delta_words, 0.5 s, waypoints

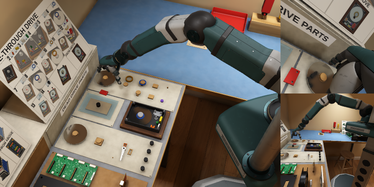R -140 1088 955, 0 100 -2, -81 1 59, 71, tips 15 -12 123, 16 105 124, 6 43 74. Base. Camera 1145, 0 79 62, 100 0 0

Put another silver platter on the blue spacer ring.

R left 22 down 20 away 30 cw 1 tipleft 1 open 1t500500500i500500500m500500500 B500500500
